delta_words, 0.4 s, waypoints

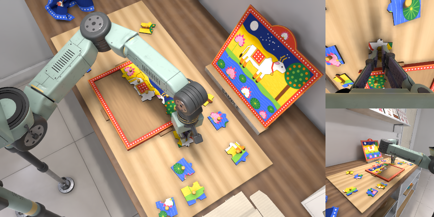R 74 905 386, 0 100 0, -93 0 -37, 9. Base. Camera 1764, 0 88 47, 100 0 0

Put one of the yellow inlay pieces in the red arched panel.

R left 9 up 33 away 10 ccw 8 close 9 B500500500
